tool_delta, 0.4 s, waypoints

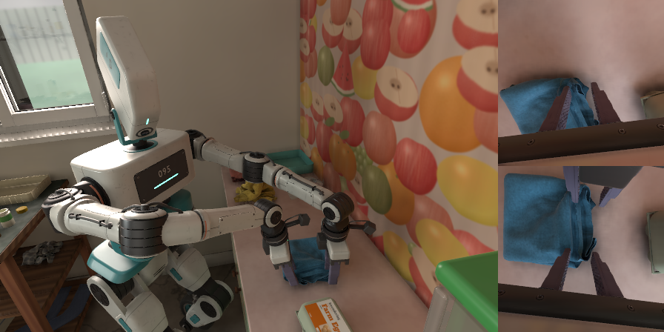R 79 669 645, 26 96 13, -2 14 -99, 40. L 193 671 643, 1 99 14, -2 14 -99, 39. Base. Camera 701, -3 43 90, 100 8 0

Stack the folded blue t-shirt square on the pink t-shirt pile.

R498503509500500500500 L500503509500500500500 B500500500
